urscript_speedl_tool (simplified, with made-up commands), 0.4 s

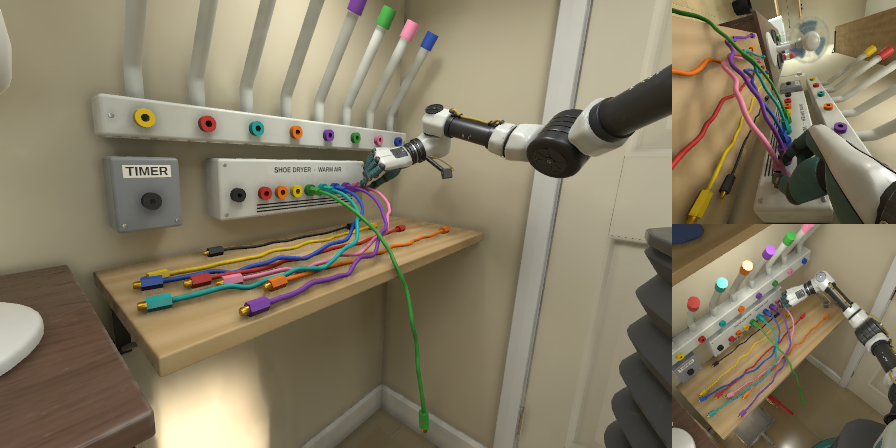R 83 75 867, -63 71 31, -65 -26 -71, 3, tips 17 36 123, 16 61 125, 7 46 62, -10 43 55, -22 42 51. Base. Camera 979, 1 20 98, 100 -3 0

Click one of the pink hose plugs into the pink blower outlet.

speedl(in_tool([-0.004, -0.001, 0.003, -0.02, 0.04, -0.03]), a=5)
rq_move(255)
set_thumb([0.000, 0.000, 0.000])
set_index([0.000, 0.000, 0.000])
set_middle([0.000, 0.000, 0.000])
set_ring([0.000, 0.000, 0.000])
set_little([0.000, 0.000, 0.000])
set_base([0.000, 0.000, 0.000])
